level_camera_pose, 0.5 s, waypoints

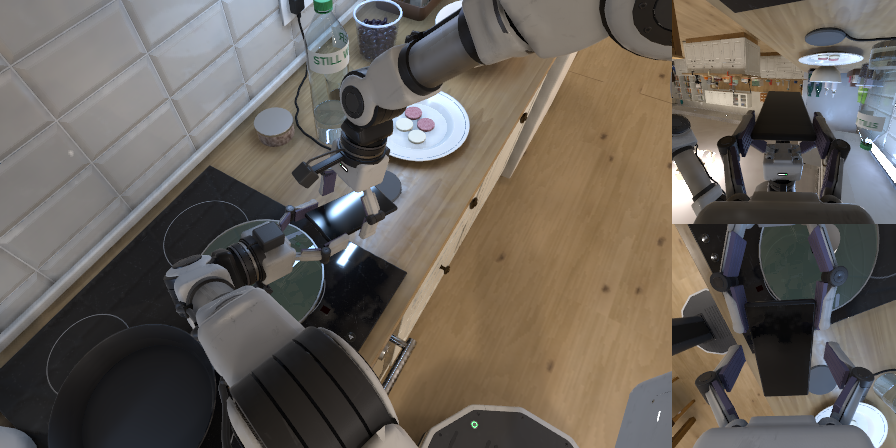R -14 562 374, -20 97 -16, -60 1 80, 96. L -45 556 350, 77 25 58, -60 0 80, 71. Camera 729, -5 85 53, 100 5 0
R496640344480597484440501580096 L489639338577525558440500580071

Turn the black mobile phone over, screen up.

R497640344481597485439501580086 L489639337577525558440500580060
